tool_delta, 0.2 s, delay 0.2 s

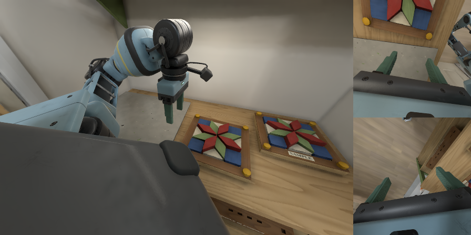R 293 142 -111, 0 100 0, -37 0 93, 110. L -5 240 324, 1 100 0, -40 0 -91, 70. Base. Head 68 39. Camera 1204, 0 63 78, 100 0 0

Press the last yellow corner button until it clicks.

R500500500 L449490500501499500500 B500500500 E499500
